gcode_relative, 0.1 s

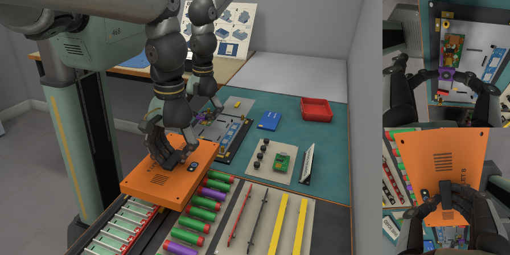R 414 -266 95, 1 1 -100, -100 0 -1, 18, tips 0 -19 145, 23 17 146, 0 17 146, -23 17 146. L 364 16 38, -1 0 -100, 100 1 -1, 22, tips 0 21 127, 23 -80 144, 0 -19 131, -23 -78 145. Base. Camera 669 -722 467, -36 79 -50, 91 41 -1

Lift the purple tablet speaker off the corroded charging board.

T1 G91 G1 X0.0 Y0.0 Z0.0 A0.0 B0.0 C0.0 S3.4
T2 G91 G1 X-0.2 Y-6.2 Z-5.7 A-0.1 B0.1 C0.2 S7.8
T2 M100 (middle) 0.0 -1.0 1.0
